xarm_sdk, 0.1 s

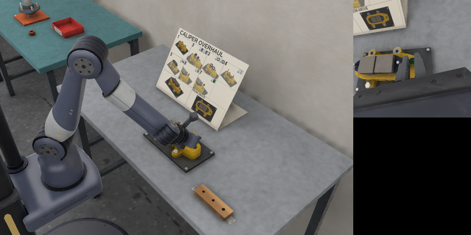R 493 -224 101, 72 17 -67, 22 -98 0, 12. Base. Camera -194 -954 1043, 49 59 -64, 77 -63 0
arm.set_servo_cartesian([492.9, -224.4, 100.8, -179.6, -47.8, 12.4])
arm.set_gripper_position(94)
base.move(0.0, 0.0, 0.0)

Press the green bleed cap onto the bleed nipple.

arm.set_servo_cartesian([492.8, -223.6, 98.4, -179.5, -47.8, 12.5])
arm.set_gripper_position(0)
base.move(-0.1, 0.0, 0.0)
